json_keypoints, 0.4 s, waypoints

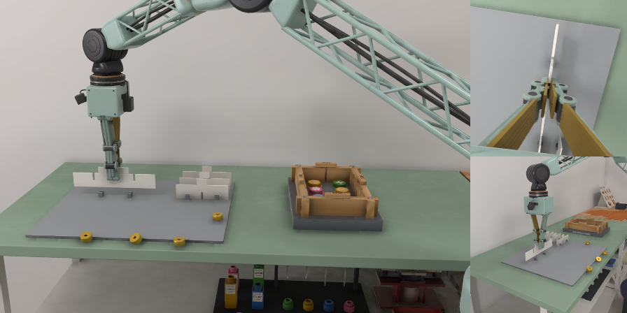R 1029 145 81, 0 1 -100, 60 -80 0, 3. Base. Camera -93 950 530, 62 -73 -29, -76 -65 0
{"arm": {"points": [1029.2, 144.4, 200.9, 1022.5, 154.4, 80.9, 1036.4, 135.9, 80.8]}, "base": [0.0, 0.0, 0.000]}

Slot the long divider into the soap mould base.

{"arm": {"points": [996.1, 121.3, 269.4, 988.8, 129.3, 149.5, 1002.2, 114.5, 149.3]}, "base": [0.1, 0.0, 0.000]}
